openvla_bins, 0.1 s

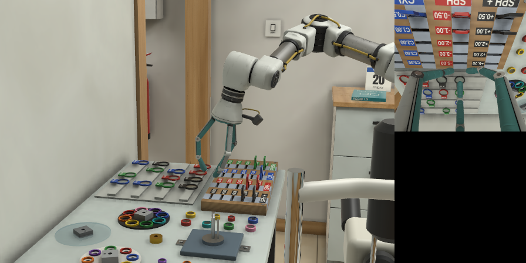R 43 105 1550, -23 93 27, -64 6 -76, 33, tips 0 -24 199, 20 12 200, -20 11 199. Base. Camera 542, 0 -97 -24

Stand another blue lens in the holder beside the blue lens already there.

110 128 132 129 127 133 48 128 128 128 128 128 128 128 128 128 128 128 128
